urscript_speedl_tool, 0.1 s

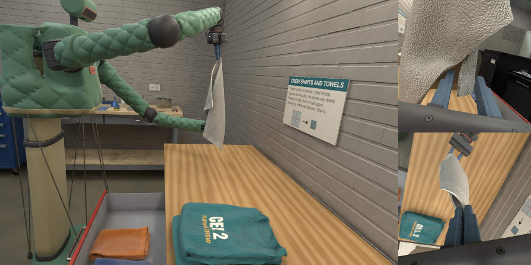R 100 -86 1369, 17 99 2, 72 -14 68, 2. L 79 325 1393, -12 -19 -97, -99 0 12, 32. Base. Camera 1387, 2 24 97, 100 -7 0

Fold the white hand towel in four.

speedl(in_tool([0.000, 0.000, 0.000, 0.00, 0.00, 0.00]), a=5) # right
rq_move(255) # right
speedl(in_tool([0.001, 0.007, 0.003, 0.00, 0.00, 0.00]), a=5) # left
rq_move(222) # left
set_base([0.000, 0.000, 0.00])
